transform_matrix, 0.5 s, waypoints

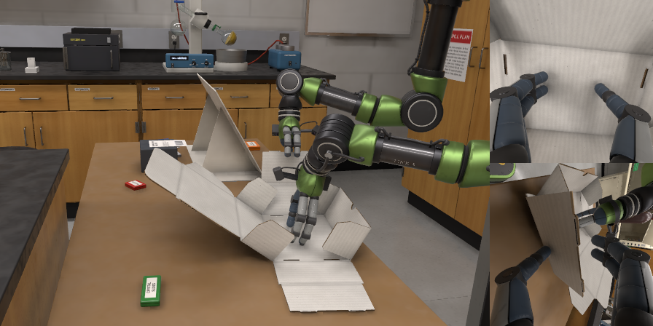R 438 -189 116, 11 86 -50, 6 50 86, 61, tips 0 -40 146, 12 38 146, -12 38 147. L 463 -4 21, 25 3 -97, -4 -100 -4, 71, tips 0 45 145, 12 -43 147, -12 -44 147. Base. Camera 692 947 464, -12 -95 -29, -99 11 3
right matrix: -0.992 0.063 0.111 0.438 0.127 0.499 0.857 -0.189 -0.002 0.864 -0.503 0.116; gripper: 0.061; thumb: 0.000 -0.040 0.146; index: 0.012 0.038 0.146; middle: -0.012 0.038 0.147
left matrix: 0.969 -0.035 0.245 0.463 -0.043 -0.999 0.026 -0.004 0.244 -0.036 -0.969 0.021; gripper: 0.071; thumb: 0.000 0.045 0.145; index: 0.012 -0.043 0.147; middle: -0.012 -0.044 0.147
base: 0.000 0.000 0.000

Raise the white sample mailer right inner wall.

right matrix: -0.997 0.012 0.080 0.440 0.081 0.126 0.989 -0.128 0.002 0.992 -0.126 0.151; gripper: 0.059; thumb: 0.000 -0.038 0.146; index: 0.012 0.038 0.147
left matrix: 0.969 -0.038 0.245 0.462 -0.045 -0.999 0.022 -0.003 0.244 -0.032 -0.969 0.010; gripper: 0.070; thumb: 0.000 0.046 0.146; middle: -0.012 -0.041 0.148
